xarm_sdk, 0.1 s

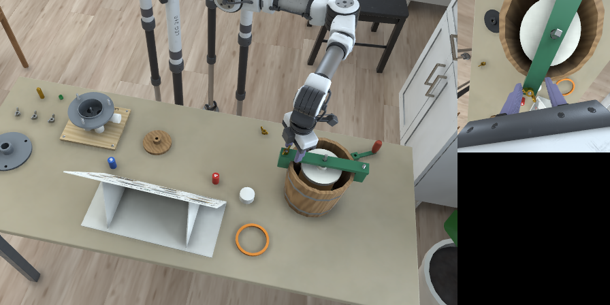R 763 -90 231, 0 0 -100, 99 -12 0, 46. Base. Camera 1238 -642 1278, -45 31 -84, 51 86 4
arm.set_servo_cartesian([762.5, -90.3, 230.8, 179.9, 0.1, 82.9])
arm.set_gripper_position(355)
base.move(0.0, 0.0, 0.0)

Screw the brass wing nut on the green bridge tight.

arm.set_servo_cartesian([750.1, -103.7, 227.0, 180.1, 0.0, 83.3])
base.move(0.0, 0.1, 0.0)
